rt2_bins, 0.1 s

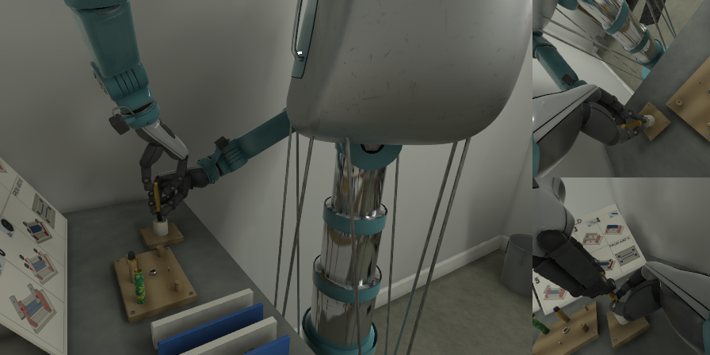R 398 31 861, 5 89 -46, 100 -6 0, 0, tips 17 36 124, 19 57 125, 7 45 62. L 395 37 919, 35 -6 -93, 78 57 25, 18, tips 15 -30 124, 24 -63 125, 7 -63 126. Base. Camera 136 626 1157, 7 -94 -33, -100 -9 3

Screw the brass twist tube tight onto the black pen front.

0 128 128 128 128 128 128 255 128 128 128 128 128 128 128 128 128 128 128 128 127 128 158 208 128 128 128 128 128 128 128 128 128 128 128 128
